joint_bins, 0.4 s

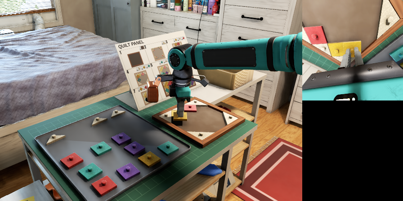R joints -6 8 96 0 76 -51, 728 74 909, 0 0 -100, -84 54 0, 13. Camera 92 699 1411, 71 -54 -45, -61 -79 -1

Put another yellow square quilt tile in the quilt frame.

128 129 133 128 122 128 22
